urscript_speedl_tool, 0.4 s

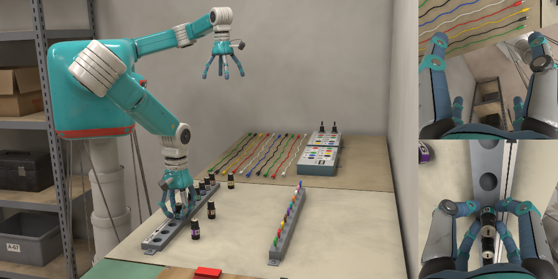R -105 467 1132, -1 100 -1, -44 0 90, 34, tips 0 -24 122, 23 0 122, 0 23 122, -23 0 122. L 47 157 1712, 0 100 0, 13 0 -99, 126, tips 0 73 123, 73 0 123, 0 -73 123, -73 0 123. Base. Camera 498, -1 23 97, 100 5 0

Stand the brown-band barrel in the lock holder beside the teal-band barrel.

speedl(in_tool([-0.023, -0.004, -0.114, -0.01, 0.00, 0.33]), a=5) # right
rq_move(204) # right
set_thumb([0.000, 0.016, -0.005]) # right
set_index([-0.019, 0.000, -0.006]) # right
set_middle([0.000, -0.021, -0.008]) # right
set_ring([0.021, 0.000, -0.008]) # right
speedl(in_tool([0.000, 0.000, 0.000, 0.00, 0.00, 0.00]), a=5) # left
rq_move(0) # left
set_thumb([0.000, 0.000, 0.000]) # left
set_index([0.000, 0.000, 0.000]) # left
set_middle([0.000, 0.000, 0.000]) # left
set_ring([0.000, 0.000, 0.000]) # left
set_base([0.000, 0.000, 0.000])
